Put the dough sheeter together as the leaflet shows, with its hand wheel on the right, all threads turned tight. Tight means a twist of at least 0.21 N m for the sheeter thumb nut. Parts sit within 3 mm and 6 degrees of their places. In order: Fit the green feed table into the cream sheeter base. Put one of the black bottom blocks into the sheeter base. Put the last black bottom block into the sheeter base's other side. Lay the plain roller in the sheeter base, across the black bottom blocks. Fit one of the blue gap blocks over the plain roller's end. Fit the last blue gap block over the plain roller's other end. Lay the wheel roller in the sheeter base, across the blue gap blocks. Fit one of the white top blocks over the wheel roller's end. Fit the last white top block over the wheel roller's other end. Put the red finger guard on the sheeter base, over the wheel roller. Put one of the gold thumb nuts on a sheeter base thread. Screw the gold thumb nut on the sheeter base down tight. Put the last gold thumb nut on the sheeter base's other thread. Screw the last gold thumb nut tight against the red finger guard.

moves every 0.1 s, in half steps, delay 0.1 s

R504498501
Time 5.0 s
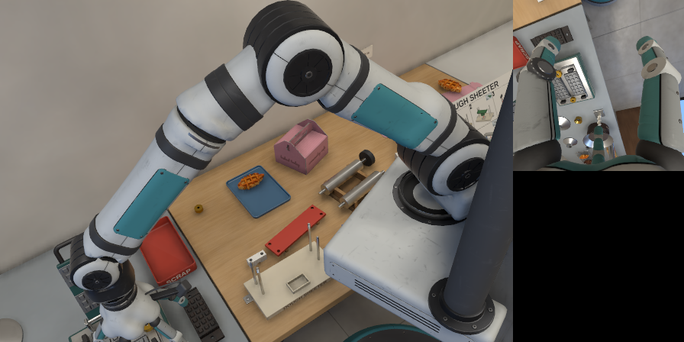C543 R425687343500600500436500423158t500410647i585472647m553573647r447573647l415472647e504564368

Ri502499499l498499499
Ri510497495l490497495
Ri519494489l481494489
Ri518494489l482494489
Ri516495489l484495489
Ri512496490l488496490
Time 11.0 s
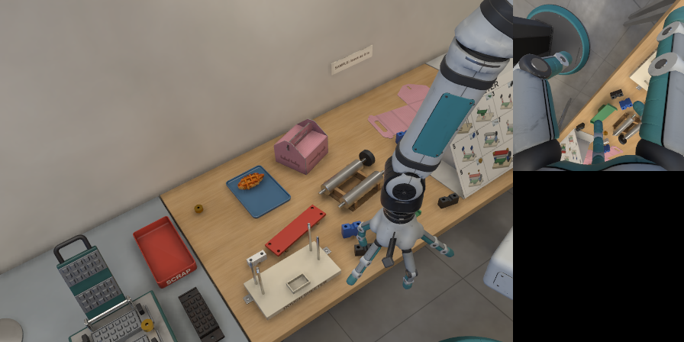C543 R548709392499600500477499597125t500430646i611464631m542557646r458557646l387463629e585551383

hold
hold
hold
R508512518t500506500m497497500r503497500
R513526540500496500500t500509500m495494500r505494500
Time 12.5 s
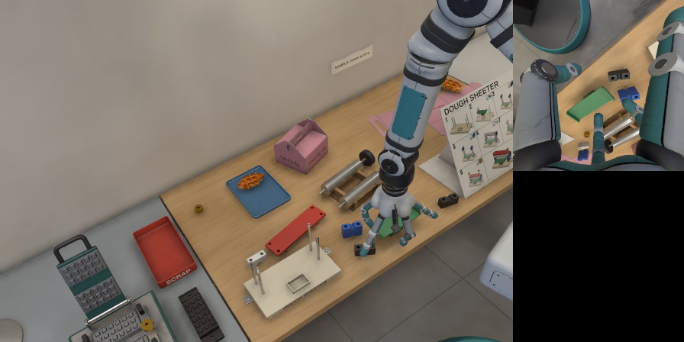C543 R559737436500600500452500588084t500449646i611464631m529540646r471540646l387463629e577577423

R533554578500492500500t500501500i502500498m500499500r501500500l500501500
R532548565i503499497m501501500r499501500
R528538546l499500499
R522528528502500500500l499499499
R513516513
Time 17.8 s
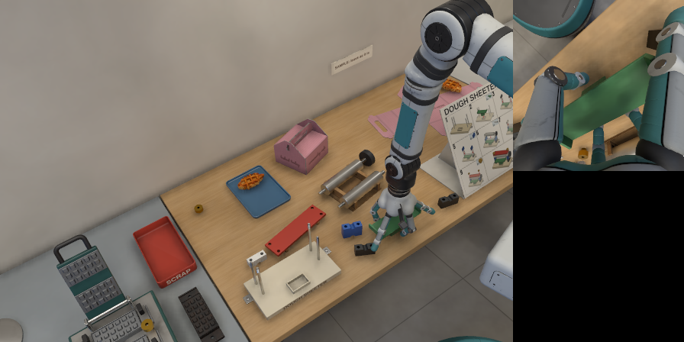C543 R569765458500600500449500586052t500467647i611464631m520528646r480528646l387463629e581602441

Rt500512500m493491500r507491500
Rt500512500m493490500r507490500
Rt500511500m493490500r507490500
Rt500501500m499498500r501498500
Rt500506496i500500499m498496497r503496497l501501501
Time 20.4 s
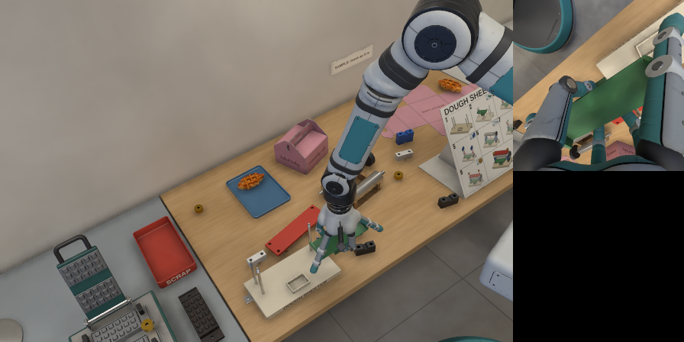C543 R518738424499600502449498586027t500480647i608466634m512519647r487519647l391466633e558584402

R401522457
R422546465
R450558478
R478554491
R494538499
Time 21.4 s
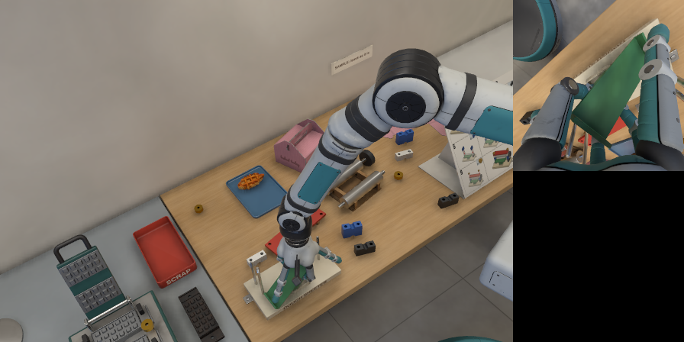C543 R497751414499600502449497586013t500486643i598468641m510519646r493506640l401468641e548602397

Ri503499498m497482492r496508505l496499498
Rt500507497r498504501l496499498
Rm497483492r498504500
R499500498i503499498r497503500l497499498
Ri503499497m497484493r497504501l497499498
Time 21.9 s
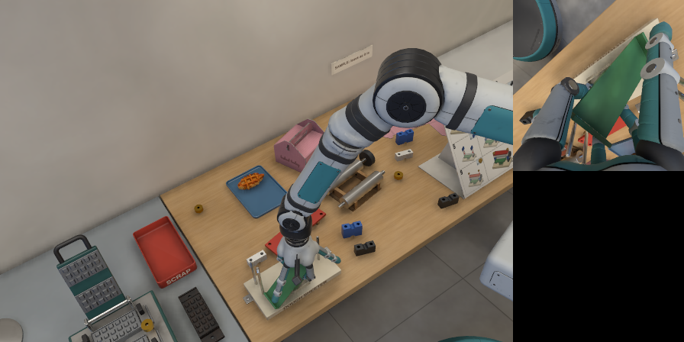C543 R497751415499600502449497586016t500486644i601467639m510518646r492511641l400468640e548601397

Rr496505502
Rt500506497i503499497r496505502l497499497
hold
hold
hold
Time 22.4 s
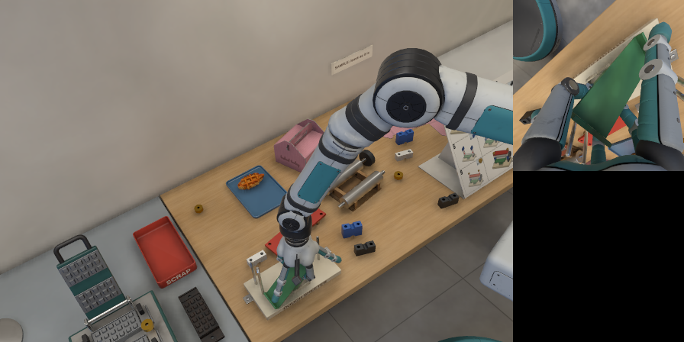C543 R496751415499600502449497586021t500486644i600468640m510518646r487517644l399468639e548601397

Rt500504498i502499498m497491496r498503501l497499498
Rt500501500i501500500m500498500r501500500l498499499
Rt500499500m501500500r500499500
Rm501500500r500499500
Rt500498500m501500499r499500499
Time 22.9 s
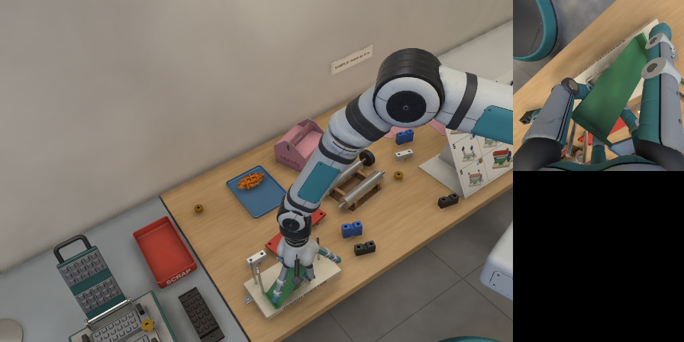C543 R496751414499600502449497586023t500486644i600468640m510520646r487518644l399467639e548601397

Rt500497501i499500501r499502500
Rt500493501i500499500m503502499r498504500
Rt500483503i505498496m507505500r494509502l495498496
Rt500475503i508497494m511509500r492512502l492497494
Rt500472503i509497493m509508501r492511502
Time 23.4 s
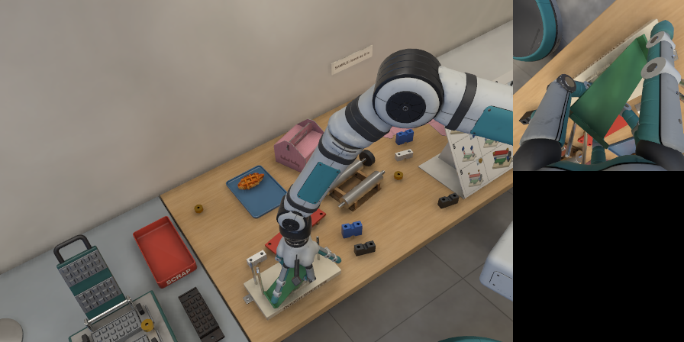C543 R496751414499600502449497586041t500474645i602466638m516524646r482525645l395466636e548602397

Rt500481502i507498494m505505501l494498495
R504498501t500498501r498503501
Rt500506501i505499495
Rt500507500i504499496r501499501l496499497
Rr501498500
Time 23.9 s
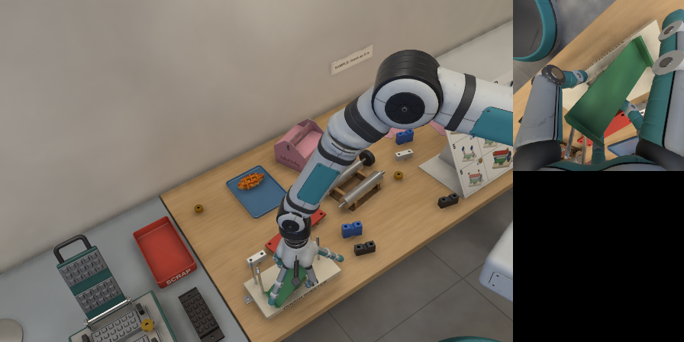C543 R496752414499600502449497586059t500462647i611464631m521529647r477532647l389464631e548602397

Rr502498500
Rt500501500r501498500
Rl498499498
hold
hold
Rm504506501l499500499
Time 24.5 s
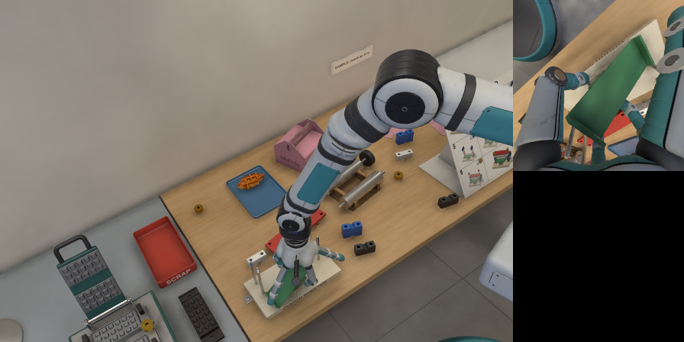C543 R496752414499600502449497586056t500464647i612464629m521529647r479529647l387463629e548602397

Rm506508502
hold
Rm506508501
Rm506508501
Rm506508501
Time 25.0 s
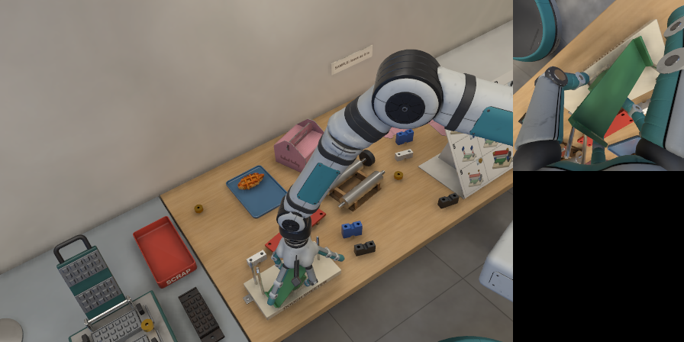C543 R496752414499600502449497586064t500464647i612464629m528540649r479529647l389464631e548602397

Rm506508501
Rm505507500
Rm504506499
Rm504505499
Rm504505499
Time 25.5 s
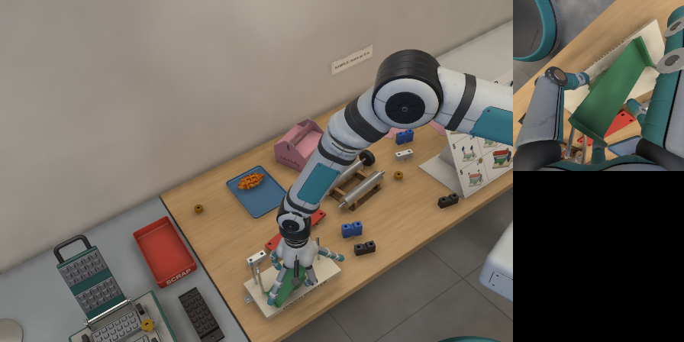C543 R496752414499600502449497586073t500464647i612464629m536550649r479529647l389464631e548602397

Rm504505499
R502498499500498500500m504505499
R497502497500488500500m504505498
R491508496498478500500
R489510493498474500500m502503499
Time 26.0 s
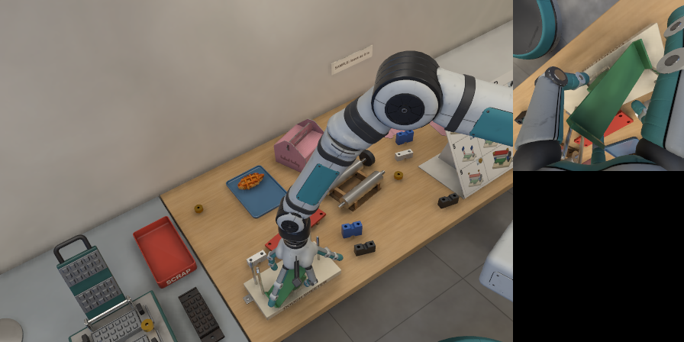C543 R495753414499600502442498581078t500464647i612464629m541556647r479529647l389464631e547603397

R489510493498472500500
R489508493499472498500
R491508494499476498500
R495504495498486500500
hold
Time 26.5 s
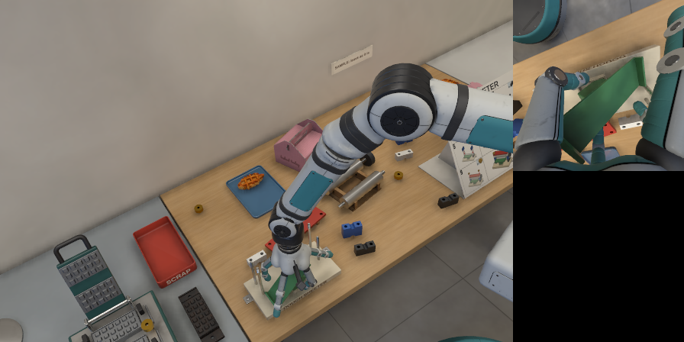C543 R492755412500600500425500567079t500464647i612464629m542558647r479529647l389464631e546607396

hold
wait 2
Rt500507501r503497501
Rt500506502
Rt500506502
Rt500506501r502497501
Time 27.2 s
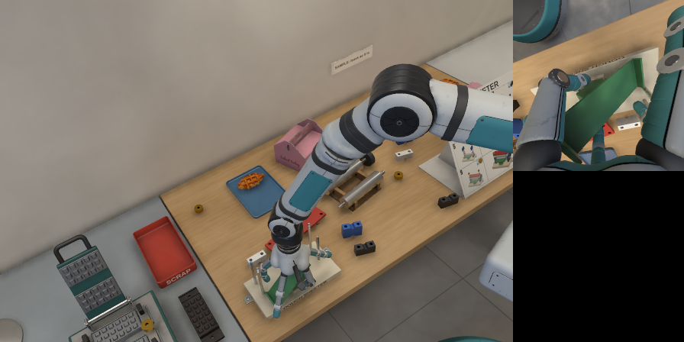C543 R492755412500600500425500567074t500469648i612464629m542558647r481527648l389464631e546607396

Rt500506501r502497501
Rt500506501r502497501
Rt500506501r502497501
Rt500507500r502497501
Rt500509499r502497501
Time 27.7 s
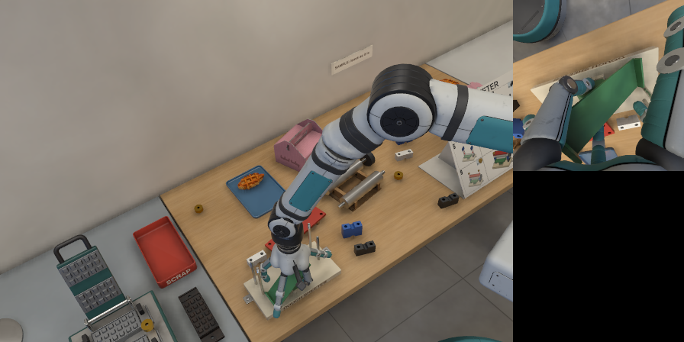C543 R492755412500600500425500567065t500478650i612464629m542558647r483524649l389464631e546607396

Rt500510497r502497500
Rt500512496r502497500
Rt500514494r502497500
Rt500515493r505493497
Rt500516491r502496500
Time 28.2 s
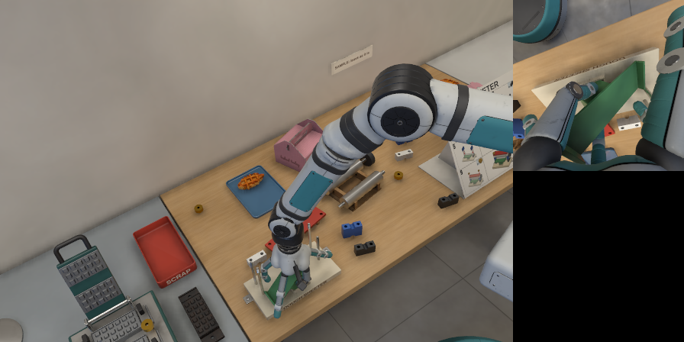C543 R492755412500600500425500567059t500486649i612464629m542558647r485523651l389464631e546607396

Rt500517490r501495500
Rt500517489r500495500
Rt500517489
hold
R497496505t500515491
hold
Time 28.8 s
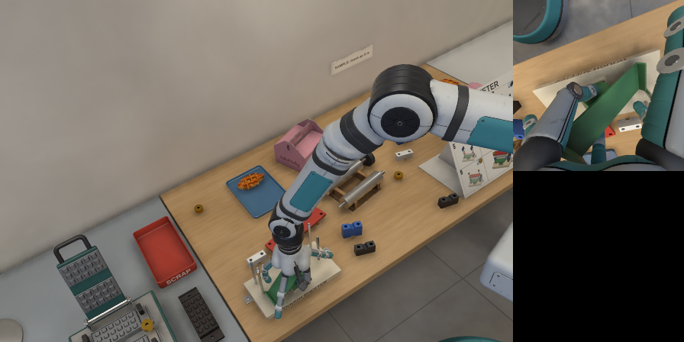C543 R492755411501600499425501566059t500488647i612464629m542558647r484525652l389464631e546608396

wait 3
R499498506
R501498506
R503500507
R504500507
R506500508
R506502510
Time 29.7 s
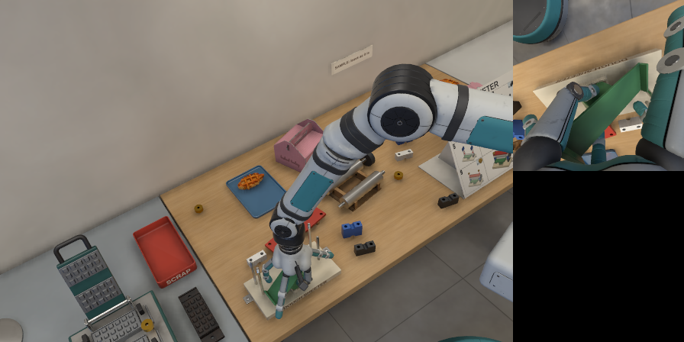C543 R493756412500600499425501567059t500489647i612464629m542558647r483525652l389464631e546607396

R508502510
R506502510
R500498500500500500500
hold
hold
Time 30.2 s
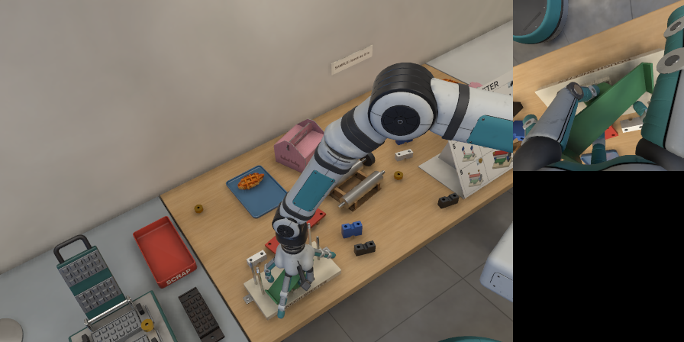C543 R494756411500600499425501567059t500490646i612464629m542558647r483526652l389464631e546607397

hold
hold
hold
Rt500494500r496502500l499500500
hold
Rr495501500
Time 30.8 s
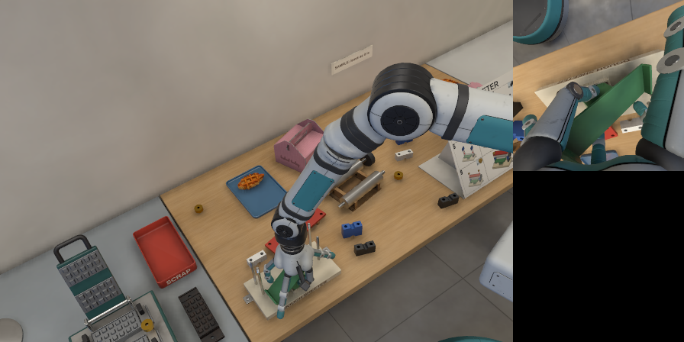C543 R494756412500600499425501567063t500486646i612464629m542558647r480527652l389464631e546607397

Rt500494499r496503499
Rt500494499r498504499
Rr500502499
Rt500499501r502500499
Rr503498499
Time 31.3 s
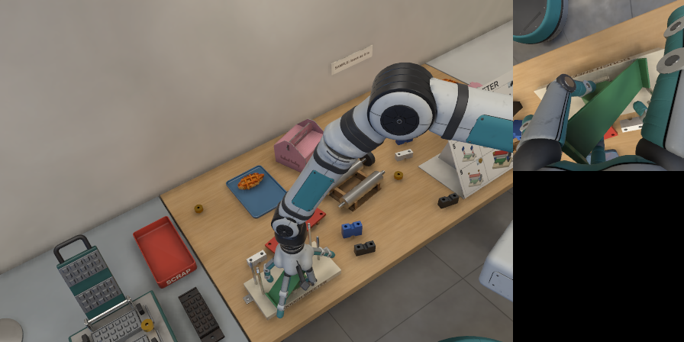C543 R494756412500600499425501567069t500479646i612464629m542558647r478529651l388464630e546607397

Rr503497498l500500501
Rt500500501
hold
Rr502498498
hold
Rr502498498
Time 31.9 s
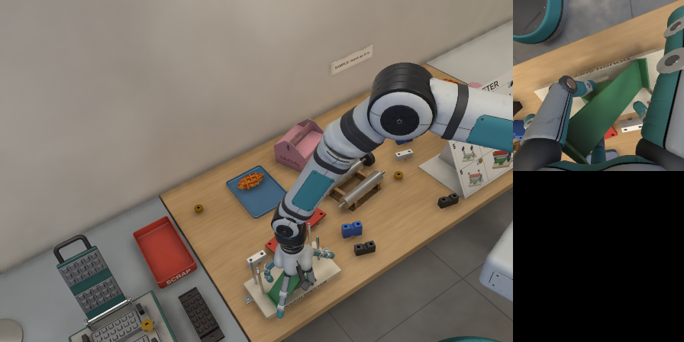C543 R494756412500600499425501567065t500480647i612464629m542558647r483524648l390465632e546607397

Rr501498499
R504496501r501498499
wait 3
R498496501
R491494504502500500500
hold
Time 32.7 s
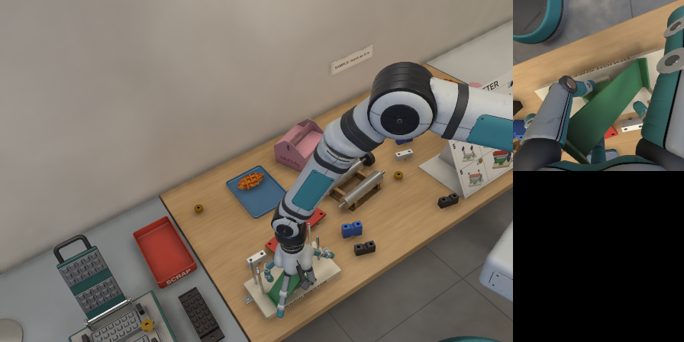C543 R493756412500600499425501567064t500480647i612464629m542558647r483523647l390465632e546607397

hold
R502498500t500501499
hold
Rt500502498r502497500
hold
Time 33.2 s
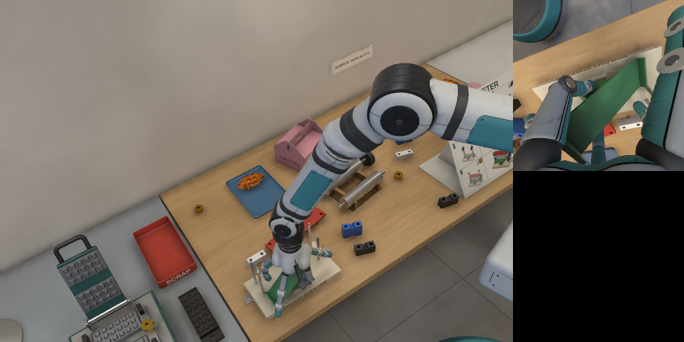C543 R492755413500600500425500567064t500479647i612464629m542558647r483523647l390465632e546607396

Rt500502499r502497501
Rt500501500r502497500
Rt500500501r502497500
Rt500500502r502497500
Rt500500502r502497500
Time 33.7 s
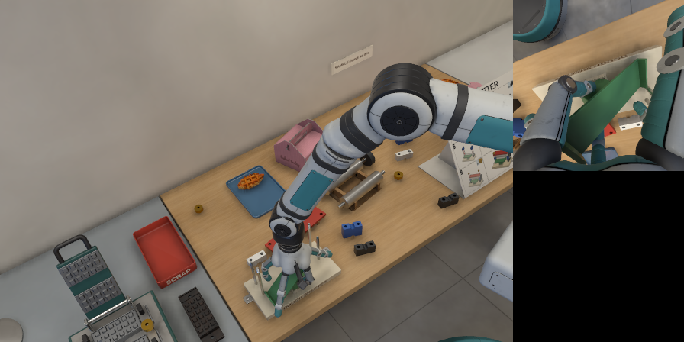C543 R492755413500600500425500567061t500480647i612464629m542558647r486519648l390465632e546607396

Rt500500501r502497500
Rr502497500
R502498500t500501498r503497500
Rt500502497r503496500
Rt500502496r503496499
Rt500503496
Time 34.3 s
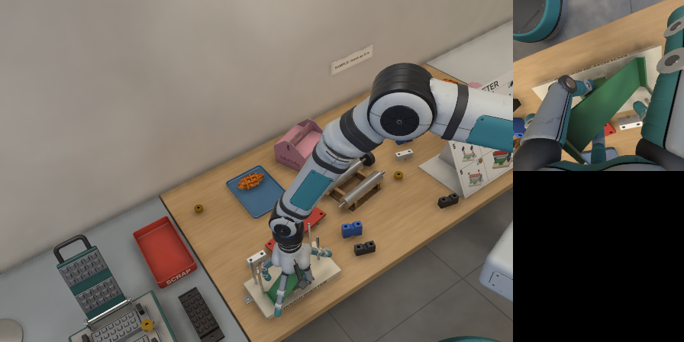C543 R492755413500600500425500567060t500478646i612464629m542558647r488517649l390465632e546607396

Rt500504497
R504500501
R506500501
R508500502
R507502504
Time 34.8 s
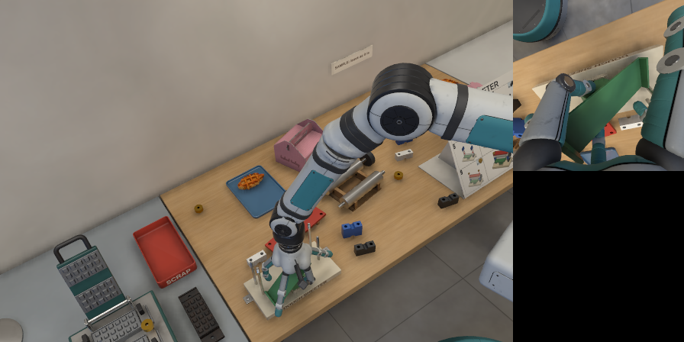C543 R493756413500600500425500567060t500479645i612464629m542558647r488518649l390465632e546607397

R509502504
R509502504
R507502504
R508502502
R508502502
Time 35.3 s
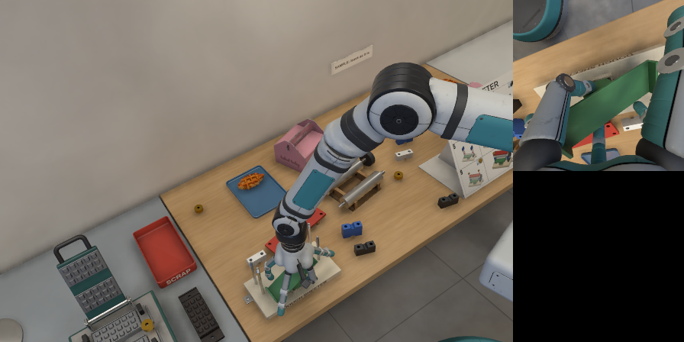C543 R494757414500600500425500567059t500479645i612464629m542558647r488518649l390465632e547608398

hold
hold
R504498501
hold
hold
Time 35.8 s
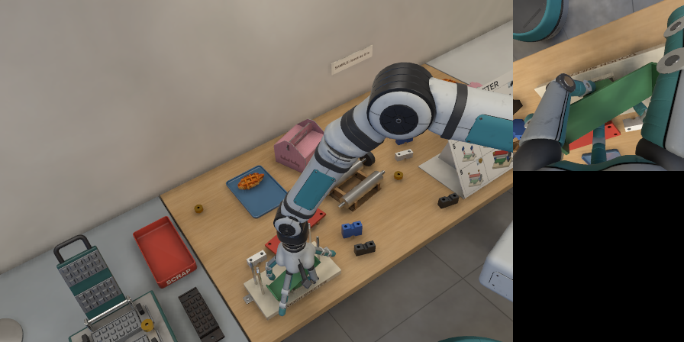C543 R495757414500600500425500567059t500479645i612464629m542558647r489518649l390465632e547608398

hold
R500498498
R499498496
R497498495
R497498495
R499500496
